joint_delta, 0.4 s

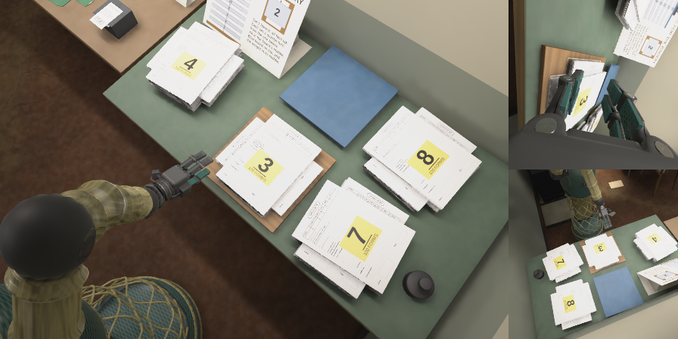R joints 140 -10 29 126 37 55 70, 714 42 126, 88 2 -48, 48 1 88, 43. Torso joints 619. Base. Camera 567 -406 1160, 22 28 -93, 67 -74 -7

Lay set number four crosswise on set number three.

R444492559399528552412478 B500500500
